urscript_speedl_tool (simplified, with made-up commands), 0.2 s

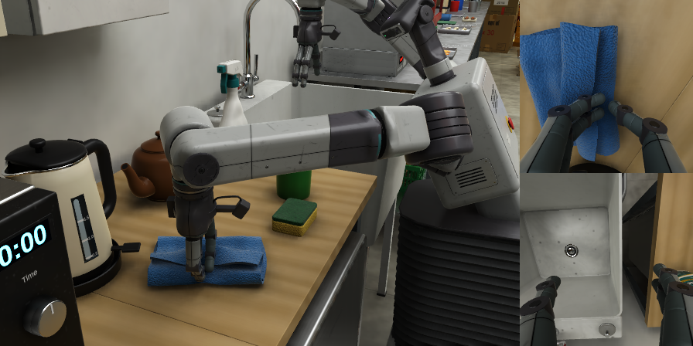R 134 311 1379, 0 100 0, -42 0 -91, 126, tips 0 -75 146, 12 74 147, -12 74 147. L -98 472 691, 1 100 9, -10 9 -99, 4, tips 0 11 146, 12 -10 146, -12 -10 147. Camera 501, 0 40 92, 100 0 0

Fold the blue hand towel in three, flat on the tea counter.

right: speedl(in_tool([0.000, 0.000, 0.000, 0.00, 0.00, 0.00]), a=5)
right: rq_move(0)
right: set_thumb([0.000, 0.000, 0.000])
right: set_index([0.000, 0.000, 0.000])
right: set_middle([0.000, 0.000, 0.000])
left: speedl(in_tool([0.003, -0.037, 0.004, -0.05, 0.01, 0.00]), a=5)
left: rq_move(218)
left: set_thumb([0.000, 0.013, -0.001])
left: set_index([0.000, -0.026, 0.002])
left: set_middle([0.000, -0.026, -0.002])
